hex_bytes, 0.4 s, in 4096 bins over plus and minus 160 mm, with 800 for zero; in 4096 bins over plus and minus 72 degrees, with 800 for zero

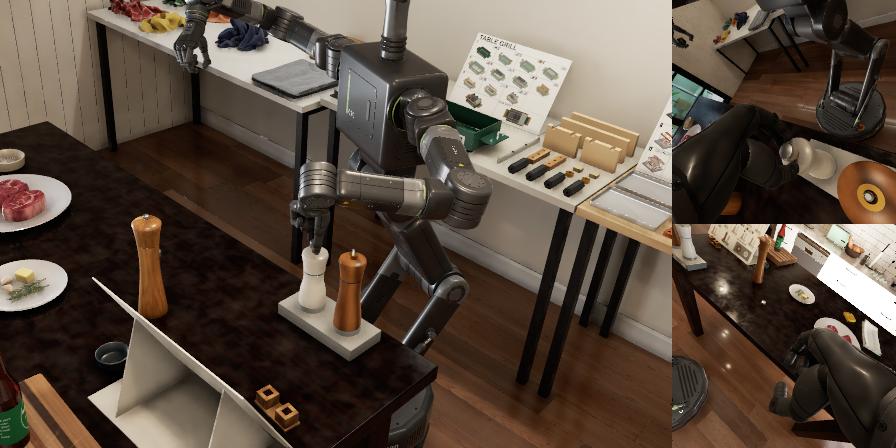R -334 755 2019, 23 97 -11, -41 0 -91, 15, tips 17 26 107, 18 68 107, 6 44 74, -10 40 66, -21 39 60. L 13 855 1325, 0 100 0, 11 0 -99, 31, tips 15 -23 124, 24 -69 125, 6 -70 126, -10 -40 65, -22 -39 58. Base. Camera 1056, 3 52 85, 100 -7 0

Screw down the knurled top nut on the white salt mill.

80A7FD7FE800800800D708008008008008008008008008008008008008008008008037FA8008057FD34CABF80080080080080080080080080080180080F80380680C800800800
